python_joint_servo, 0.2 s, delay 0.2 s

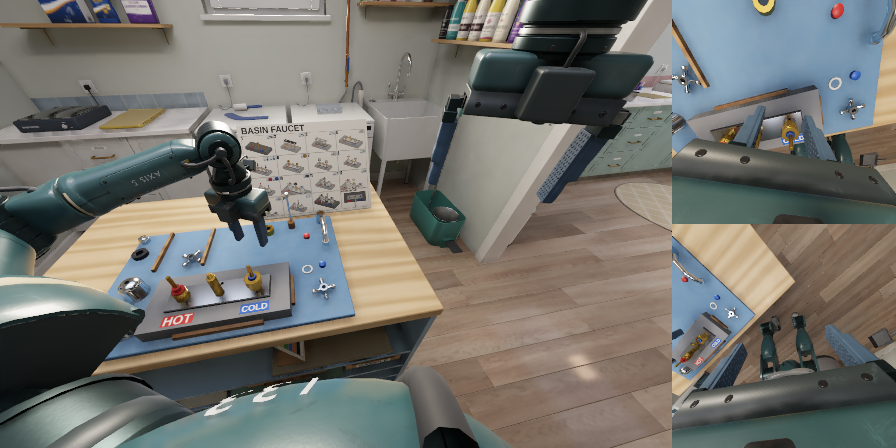R joints 128 25 -94 95 -55 99 -108, 387 -66 358, 0 0 -100, 0 -100 0, 110. L joints 65 71 -57 118 -92 102 -134, 384 325 142, -1 -1 -100, 4 -100 1, 52. Torso joints 416. Base. Camera 109 28 492, 71 25 -66, 33 -94 0
right.servo_j([2.231, 0.433, -1.638, 1.656, -0.953, 1.726, -1.890])
right.gripper.move(0.110)
left.servo_j([1.132, 1.237, -0.997, 2.052, -1.614, 1.774, -2.334])
left.gripper.move(0.052)
torso.move(0.416)
base.move(0.000, 0.000, 0.000)

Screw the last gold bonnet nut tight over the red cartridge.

left.servo_j([1.113, 1.112, -1.018, 1.736, -1.745, 1.733, -1.900])
